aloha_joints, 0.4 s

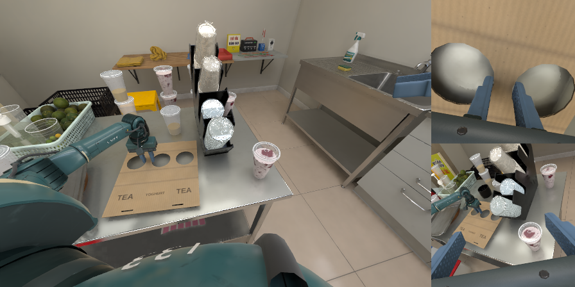R joints 53 43 -2 111 -81 89 -3, 454 -198 474, 40 83 -40, 86 -48 -15, 110. L joints 38 56 -40 71 -117 85 -150, 475 477 33, 0 2 -100, -43 90 2, 28. Torso joints 441. Base. Head 18 42. Camera 109 26 575, 71 23 -67, 31 -95 0
[0.664, 0.970, -0.700, 1.236, -2.043, 1.478, -2.622, 0.25, 0.924, 0.742, -0.038, 1.938, -1.417, 1.559, -0.058, 1.00, 0.441, 0.000, 0.000, 0.000, 0.315, 0.735]

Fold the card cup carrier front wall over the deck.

[0.502, 1.229, -0.591, 1.668, -1.882, 1.548, -2.186, 0.22, 0.924, 0.742, -0.038, 1.939, -1.417, 1.559, -0.057, 1.00, 0.441, 0.000, 0.000, 0.000, 0.315, 0.734]
